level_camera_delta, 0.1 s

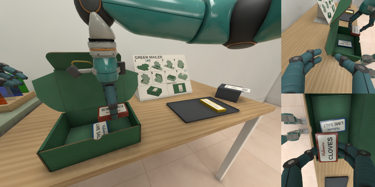R -85 155 245, 0 100 6, -35 -6 94, 50, tips 0 -35 145, 12 32 146, -12 32 146. L -368 76 264, 62 65 43, 56 2 -83, 34, tips 0 26 145, 12 -25 147, -12 -25 147. Base. Head -19 24. Camera 1062, 0 40 92, 100 0 0

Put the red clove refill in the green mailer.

R455499485501498501485t500509499i500493499m500493499 L500500500500500500501t500500500i500499500m500500500 B500500500
